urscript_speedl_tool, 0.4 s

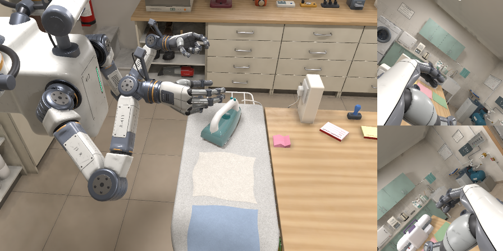R 56 465 678, 94 9 33, 34 -19 -92, 60, tips 15 9 124, 24 85 125, 6 84 125, -10 40 66, -21 39 60. L 19 565 1084, 44 7 -89, -86 31 -40, 61, tips 15 -9 124, 24 -85 125, 6 -84 125, -10 -40 66, -21 -39 60. Camera 1875, -1 66 75, 100 2 0

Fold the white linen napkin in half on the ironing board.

speedl(in_tool([-0.105, -0.059, 0.018, 0.14, -0.29, -0.48]), a=5) # right
rq_move(125) # right
set_thumb([0.000, 0.028, -0.003]) # right
set_index([0.000, -0.014, -0.002]) # right
set_middle([0.000, -0.020, -0.002]) # right
set_ring([0.000, 0.000, 0.000]) # right
set_little([0.000, 0.000, 0.000]) # right
speedl(in_tool([-0.038, 0.051, 0.114, 0.02, -0.49, 0.27]), a=5) # left
rq_move(126) # left
set_thumb([0.000, -0.028, -0.003]) # left
set_index([0.000, 0.014, -0.002]) # left
set_middle([0.000, 0.020, -0.002]) # left
set_ring([0.000, -0.002, -0.002]) # left
set_little([-0.001, -0.001, -0.002]) # left
